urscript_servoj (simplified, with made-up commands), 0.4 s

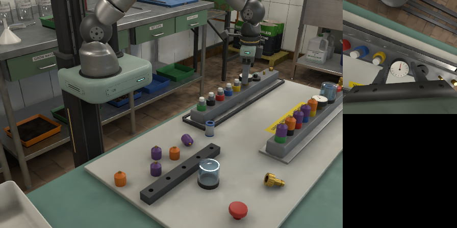R joints -55 41 -38 94 30 55 161, 524 266 87, 0 0 -100, -44 90 0, 56. Torso joints 530. Camera 1079 -722 542, -59 65 -48, 74 68 0
servoj([-0.9679, 0.7151, -0.6672, 1.6442, 0.5156, 0.9626, 2.8101])
rq_move(124)
set_torso([0.530])

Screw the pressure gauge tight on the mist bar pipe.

servoj([-0.8384, 0.6628, -0.4701, 1.6488, 0.3588, 0.9141, 2.1019])
